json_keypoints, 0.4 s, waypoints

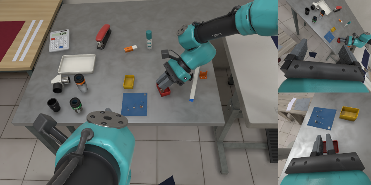R 719 -56 57, 7 81 -58, 100 -9 0, 12. L 498 237 315, 81 -10 -57, 10 -95 31, 94. Camera 251 211 735, 56 -20 -80, -43 -90 -8
{"right": {"points": [711.1, -152.5, 127.6, 703.0, -54.1, 57.5, 735.3, -56.9, 57.4]}, "left": {"points": [400.2, 248.6, 383.4, 503.6, 182.6, 332.3, 492.3, 290.5, 297.3]}}

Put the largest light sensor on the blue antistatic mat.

{"right": {"points": [710.7, -152.1, 105.6, 702.7, -53.7, 35.5, 735.1, -56.5, 35.4]}, "left": {"points": [400.3, 248.7, 383.4, 503.6, 182.7, 332.3, 492.4, 290.7, 297.4]}}
